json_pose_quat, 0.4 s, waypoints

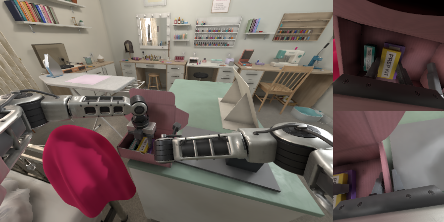R 447 82 28, 64 -1 -77, 6 -100 6, 21. L 429 218 38, 0 0 -100, 4 -100 0, 44. Base. Head 16 34. Camera 123 24 455, 80 23 -56, 27 -96 0
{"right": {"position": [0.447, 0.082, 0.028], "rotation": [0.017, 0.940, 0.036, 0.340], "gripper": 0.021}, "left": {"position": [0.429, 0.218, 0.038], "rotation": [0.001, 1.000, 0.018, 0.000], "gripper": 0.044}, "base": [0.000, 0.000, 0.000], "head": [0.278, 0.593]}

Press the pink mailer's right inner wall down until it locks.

{"right": {"position": [0.450, 0.088, 0.036], "rotation": [-0.005, 0.933, 0.022, 0.359], "gripper": 0.029}, "left": {"position": [0.430, 0.219, 0.035], "rotation": [0.000, 1.000, 0.018, -0.001], "gripper": 0.034}}
